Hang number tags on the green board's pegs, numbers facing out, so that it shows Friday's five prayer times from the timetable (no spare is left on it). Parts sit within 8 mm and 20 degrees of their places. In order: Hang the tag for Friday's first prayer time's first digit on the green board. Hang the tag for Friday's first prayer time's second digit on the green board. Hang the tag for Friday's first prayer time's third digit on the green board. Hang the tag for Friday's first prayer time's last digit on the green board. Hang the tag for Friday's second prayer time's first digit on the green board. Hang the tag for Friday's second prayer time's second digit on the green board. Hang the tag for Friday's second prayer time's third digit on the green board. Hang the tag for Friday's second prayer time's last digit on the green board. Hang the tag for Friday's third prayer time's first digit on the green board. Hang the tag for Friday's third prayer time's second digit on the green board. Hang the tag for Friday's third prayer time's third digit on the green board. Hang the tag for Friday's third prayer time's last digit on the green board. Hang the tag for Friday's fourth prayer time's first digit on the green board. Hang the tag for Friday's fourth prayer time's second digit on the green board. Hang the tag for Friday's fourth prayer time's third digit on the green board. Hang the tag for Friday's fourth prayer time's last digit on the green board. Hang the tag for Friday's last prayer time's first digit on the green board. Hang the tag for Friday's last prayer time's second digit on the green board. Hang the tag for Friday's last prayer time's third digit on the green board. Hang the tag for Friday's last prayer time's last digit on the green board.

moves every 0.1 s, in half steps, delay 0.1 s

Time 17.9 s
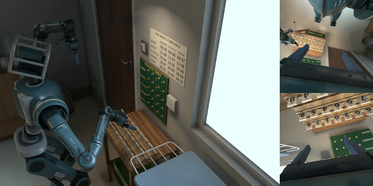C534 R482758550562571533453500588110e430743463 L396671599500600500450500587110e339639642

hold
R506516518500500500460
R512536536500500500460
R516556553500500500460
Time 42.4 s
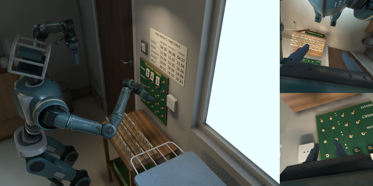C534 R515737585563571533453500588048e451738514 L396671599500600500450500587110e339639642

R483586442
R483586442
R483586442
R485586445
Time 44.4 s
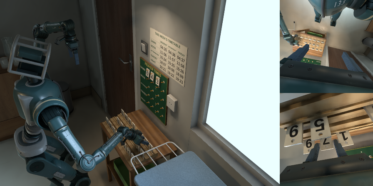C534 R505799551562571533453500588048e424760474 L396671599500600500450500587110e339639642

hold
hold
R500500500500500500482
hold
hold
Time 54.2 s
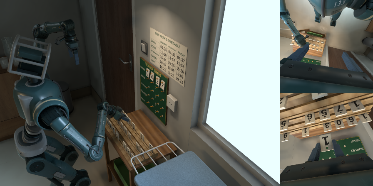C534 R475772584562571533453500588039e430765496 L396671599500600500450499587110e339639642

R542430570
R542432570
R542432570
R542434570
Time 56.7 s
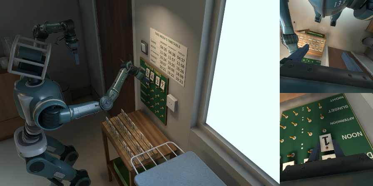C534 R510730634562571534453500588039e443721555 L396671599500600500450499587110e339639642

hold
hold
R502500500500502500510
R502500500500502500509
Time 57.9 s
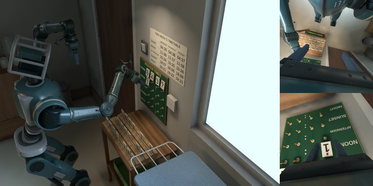C534 R500736631563571533453500588048e443730550 L396671599500600500450500587110e339639642

R433588498
R435588498
R436588501
R436586501
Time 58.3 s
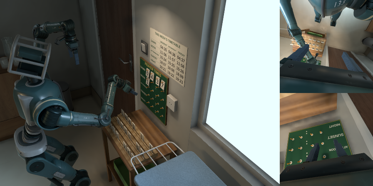C534 R484757630563571533453500588048e437748544 L396671599500600500450500587110e339639642

R436586501
R438588501
R438590501e467544482
R440588502
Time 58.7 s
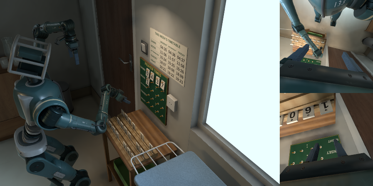C534 R472774630563571533453500588048e431757542 L396671599500600500450500587110e339639642

R451578500
R465558500
R479534501
R492516500
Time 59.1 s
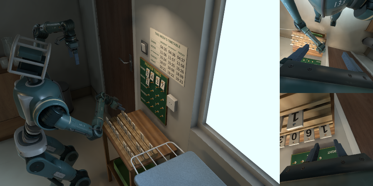C534 R462789630563571533453500588048e425765539 L396671599500600500450499587110e339639642

hold
hold
hold
R500520500
R500540500
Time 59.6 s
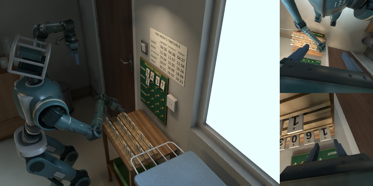C534 R462790630563571533453500588048e424765539 L396671599500600500450500587110e339639642

R500546500
R500534500
R500518500
hold
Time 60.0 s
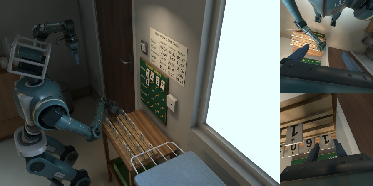C534 R462798630563571533453500588048e422767538 L396671599500600500450500587110e339639642

hold
hold
R500500500500500500482
hold
hold
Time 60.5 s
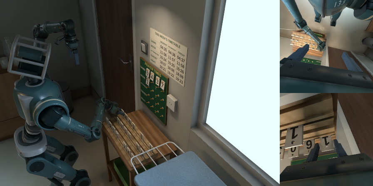C534 R462799630563571533453500588047e422767538 L396671599500600500450500587110e339639642

hold
hold
hold
R500490500
R500472500
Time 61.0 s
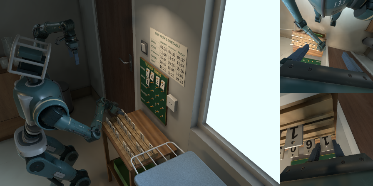C534 R462798630563571533453500588039e422767538 L396671599500600500450500587110e339639642

R504444499e520484503
R514418495
R527404492
R538404489
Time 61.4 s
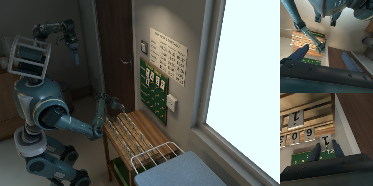C534 R464785630563571533453500588039e425764539 L396671599500600500450500587110e339639642

R547408485
R554410480
R561414480e542456498
R564416481
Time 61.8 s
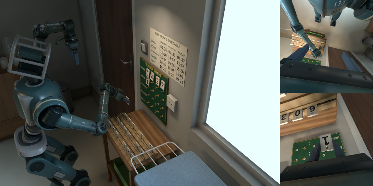C534 R474765626562571533453500588039e432757540 L396671599500600500450500587110e339639642

R567420479
R569422480
R571426478
R575428479
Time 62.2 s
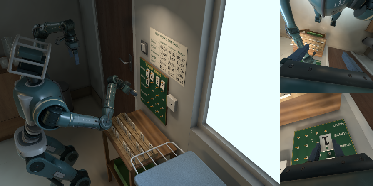C534 R489748622562571533453500588039e441747540 L396671599500600500450500587110e339639642

R577430482
R578432484
R571444489
R555464495
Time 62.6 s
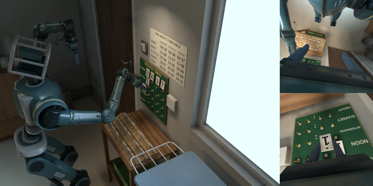C534 R506733618562571533453500588039e446735541 L396671599500600500450499587110e339639642

R533482502
R514492501
hold
hold
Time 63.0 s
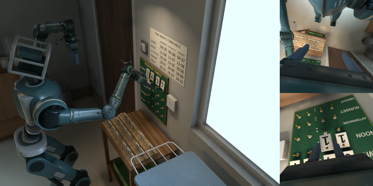C534 R512729618562571533453500588039e448728543 L396671599500600500450499587110e339639642

hold
R505502503
R511500507
R516500510
R518500511
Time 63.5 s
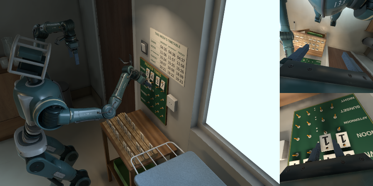C534 R513730619562571533453500588039e448728543 L396671599500600500450499587110e339639642

R520502511
R520502511
hold
R504500501
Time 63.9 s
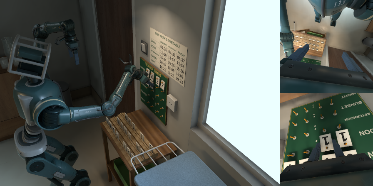C534 R517730621562571533453500588039e447724546 L396671599500600500450499587110e339639642

hold
hold
R502500500500500500510
R502500500500500500509
hold
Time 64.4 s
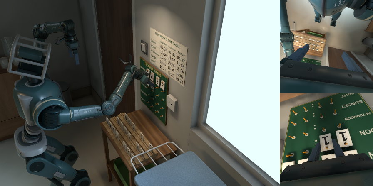C534 R518730621562571533453500588043e447724546 L396671599500600500450499587110e339639642

hold
R490502498
R472502487
R464516464e509542457
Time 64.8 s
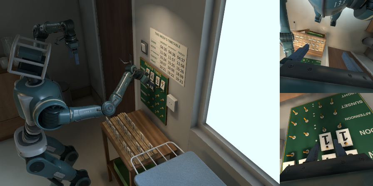C534 R517730621562571533453500588048e447725546 L396671599500600500450500587110e339639642

R461538439
R466560422
R469568416
R474570415
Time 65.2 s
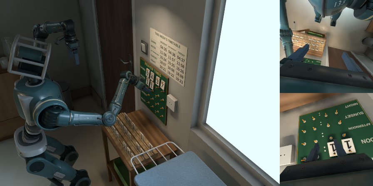C534 R509737609563570533453500588048e449737533 L396671599500600500450500587110e339639642

R475570416
R476572414
R475570416
R475570416
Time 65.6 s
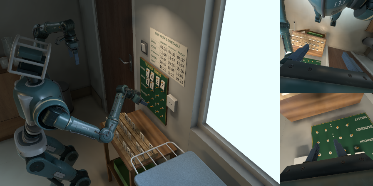C534 R504751591563570533453500588048e444751514 L396671599500600500450500587110e339639642

R477570416
R477572416
R479570419
R479570419
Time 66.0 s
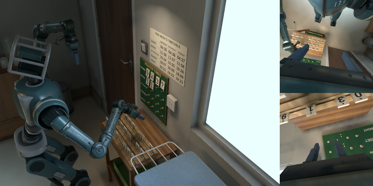C534 R498766573563571533453500588048e436759493 L396671599500600500450500587110e339639642

R477572418
R477572418
R478570421e449480413
R482562432
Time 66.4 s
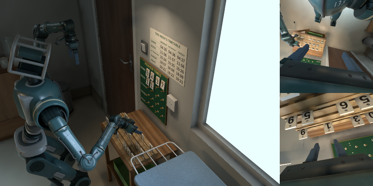C534 R494782555562571533453500588048e424760473 L396671599500600500450500587110e339639642

R488550450
R493532471
hold
R500502498
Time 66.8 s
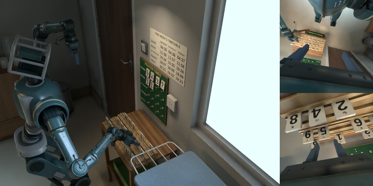C534 R490792544562571533453500588048e416756462 L396671599500600500450500587110e339639642

hold
hold
R500522500
R500542500
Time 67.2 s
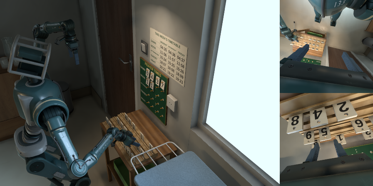C534 R491793544563571533453500588048e416756462 L396671599500600500450500587110e339639642

R500546500
R500534500
R500520500
hold
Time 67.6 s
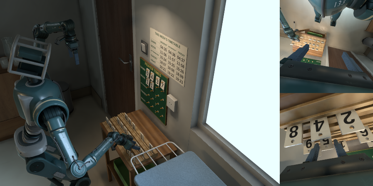C534 R491802544562571533453500588048e414760464 L396671599500600500450500587110e339639642

hold
hold
R500498500500500500482
hold
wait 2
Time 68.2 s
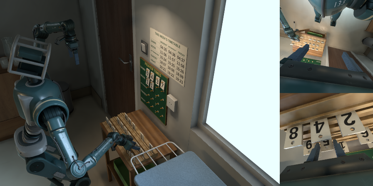C534 R490802544562571533453500588040e414760464 L396671599500600500450500587110e339639642

hold
hold
R500490500
R500472500
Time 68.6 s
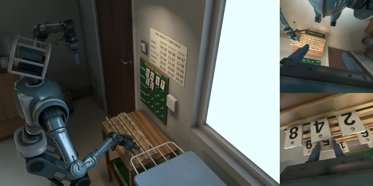C534 R490802544562571533453500588039e414760464 L396671599500600500450500587110e339639642

R505450512
R516432535
R524422553
R526420562
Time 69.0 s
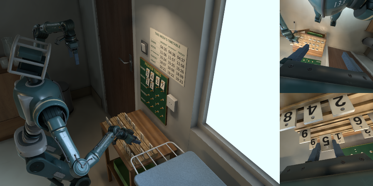C534 R493790548563571533453500588039e418758465 L396671599500600500450499587110e339639642

R527422564
R530424563
R529424565
R529424565
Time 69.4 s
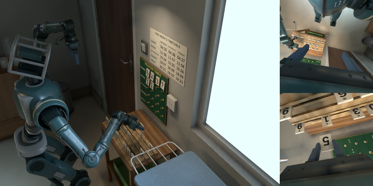C534 R499773562562571533453500588039e430759480 L396671599500600500450499587110e339639642

R531424565
R531426565
R531426565
R531426565
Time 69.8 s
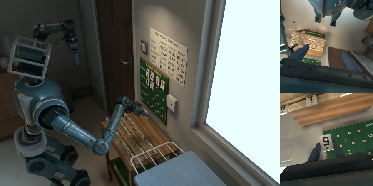C534 R506757577562571533453500588039e441755498 L396671599500600500450499587110e339639642

R533426566
R533426566
R535428566
R536430564
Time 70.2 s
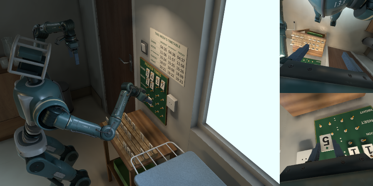C534 R513741591562571533453500588039e449744515 L396671599500600500450499587110e339639642

R534442556
R529460542
R520480526
hold
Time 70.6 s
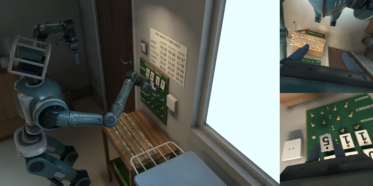C534 R520730602562571533453500588039e452732530 L396671599500600500450499587110e339639642

R502500500
hold
hold
R506500501
R513498505
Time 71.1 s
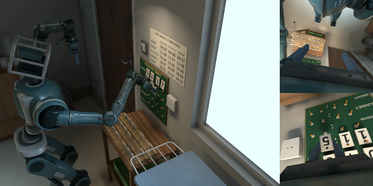C534 R520730602562571533453500588039e452731531 L396671599500600500450499587110e339639642

R517498508
R518500509
R520502511
R520502511
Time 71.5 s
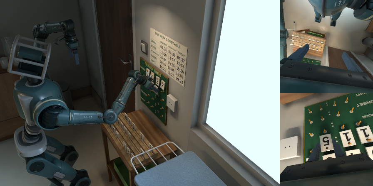C534 R524730604562571533453500588039e452728533 L396671599500600500450500587110e339639642

R513502507
hold
hold
hold
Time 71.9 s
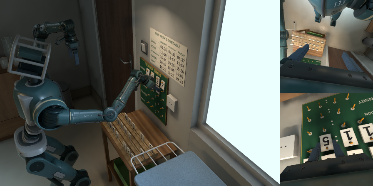C534 R526730605562571533453500588039e452726535 L396671599500600500450499587110e339639642

R500500500500500500510
R500500500500500500509
hold
hold
R491500496
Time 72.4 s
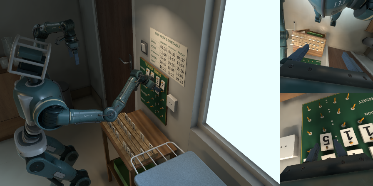C534 R526730605562571533453500588048e452726535 L396671599500600500450500587110e339639642

R473500485
R459514465
R455536441e497558429
R457556425e493564412
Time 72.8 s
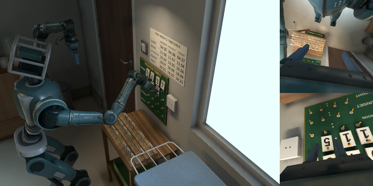C534 R521731602562571533453500588048e452731530 L396671599500600500450500587110e339639642

R460564420e483566409
R460566420
R460564418
R462566419
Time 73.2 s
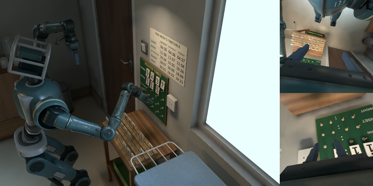C534 R512743585563570533453500588048e448745511 L397671599500600500450500587110e339639642

R464566419
R464566421
R464566421
R462566421
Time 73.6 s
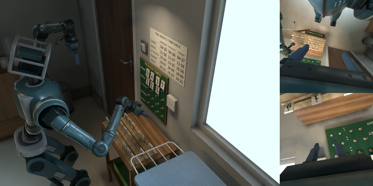C534 R504757568563571533453500588048e439754491 L397671599500600500450500587110e339639642

R464566421
R466566422
R464566421
R464566421
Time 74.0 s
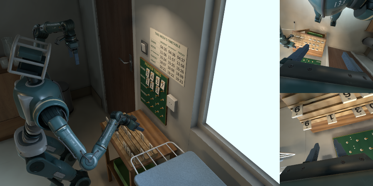C534 R496771551562571533453500588048e426756471 L396671599500600500450500587110e339639642

R465566423
R465568423
R465568423
R471560433e446470454
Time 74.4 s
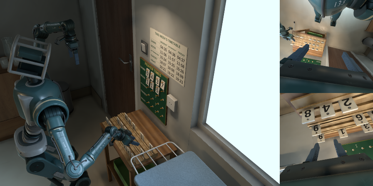C534 R488785534562571533453500588048e412750454 L396671599500600500450500587110e339639642

R479548450
R489530470
R495514488
hold
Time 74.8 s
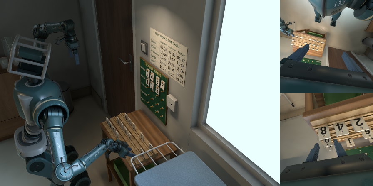C534 R484795523562571533453500588048e403746447 L396671599500600500450500587110e339639642

hold
hold
R500522500
R498542500
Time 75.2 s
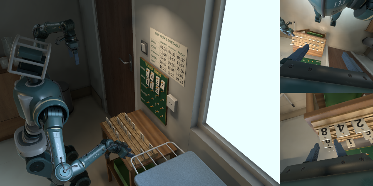C534 R484796523562571533453500588048e402746447 L396671599500600500450500587110e339639642

R498544500
R500534500
R502518500
R500506500
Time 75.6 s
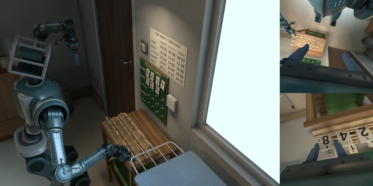C534 R483804522562571533453500588048e401751449 L396671599500600500450500587110e339639642

hold
hold
R500500500500500500482
hold
hold
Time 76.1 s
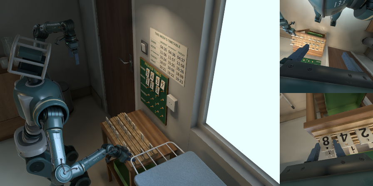C534 R483805523562571533453500588040e400751449 L396671599500600500450500587110e339639642

hold
R500496500
R500480500
R501460502
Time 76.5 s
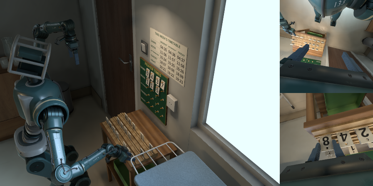C534 R483804523562571533453500588039e400751449 L397671599500600500450499587110e339639642

R510438517
R522420536
R533416551
R537420559
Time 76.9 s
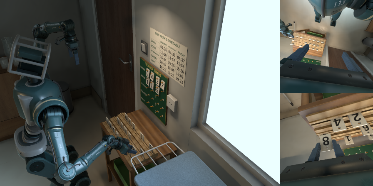C534 R487790528562571533453500588039e406747449 L396671599500600500450499587110e339639642

R538424563
R540426565
R541428568
R541430568
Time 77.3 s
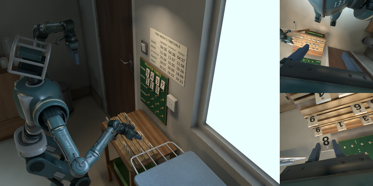C534 R495773542562571533453500588039e421750459 L396671599500600500450499587110e339639642

R543430568
R543430568
R542430570
R544432571
